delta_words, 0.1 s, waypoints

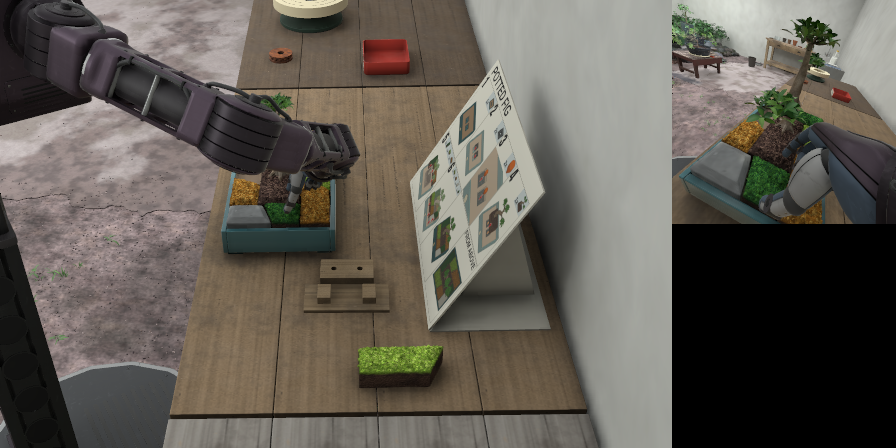R -99 855 1243, -42 91 1, 2 0 100, 35, tips 12 6 105, 13 71 105, 5 36 61, -9 34 53, -18 32 49. Base. Camera 957, -1 59 80, 100 2 0

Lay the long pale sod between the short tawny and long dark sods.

R up 8 tipaway 0 open 1t500500500i500500500m500500500r500499502l500500501 B500500500
